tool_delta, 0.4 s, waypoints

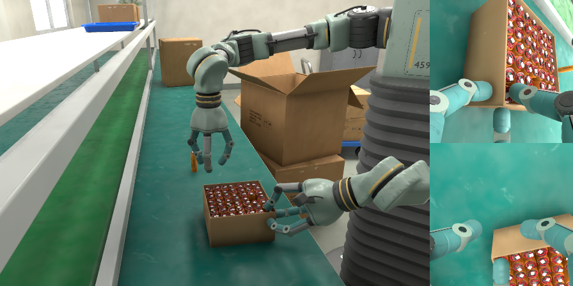R -18 357 757, 0 100 0, 81 0 -59, 44, tips 0 -30 146, 26 15 147, -26 15 146. L 119 406 596, -73 53 44, -46 -85 27, 21, tips 0 17 146, 17 -9 146, -16 -9 147. Camera 1223, -1 37 93, 100 2 0

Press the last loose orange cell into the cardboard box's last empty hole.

R603359511501500500501t500500500i500500500m500500500 L500500502500500500485t500497499i495502498m507503496
